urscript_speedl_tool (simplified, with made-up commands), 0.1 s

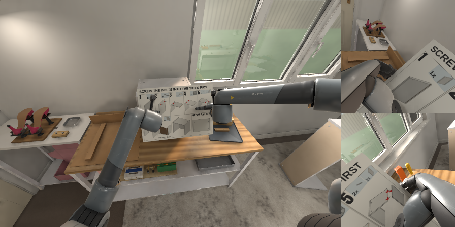R 201 415 559, -48 53 70, 87 22 44, 96, tips 17 -11 122, 28 99 125, 6 105 125, -18 105 121. L -124 416 512, 26 53 81, 96 -20 -17, 96, tips 17 12 122, 28 -100 125, 6 -105 124, -18 -105 121. Base. Head -9 39. Camera 1514, 0 63 77, 100 0 0

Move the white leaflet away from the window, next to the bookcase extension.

right: speedl(in_tool([-0.083, 0.023, 0.053, 0.00, 0.00, 0.00]), a=5)
right: rq_move(37)
right: set_thumb([0.000, 0.000, 0.000])
right: set_index([0.000, 0.000, 0.000])
right: set_middle([0.000, 0.000, 0.000])
right: set_ring([0.000, 0.000, 0.000])
left: speedl(in_tool([-0.077, -0.022, 0.052, 0.00, 0.00, 0.00]), a=5)
left: rq_move(35)
left: set_thumb([0.000, 0.000, 0.000])
left: set_index([0.000, 0.000, 0.000])
left: set_middle([0.000, 0.000, 0.000])
left: set_ring([0.000, 0.000, 0.000])
set_base([0.000, 0.000, 0.00])
set_head([0.00, 0.00])
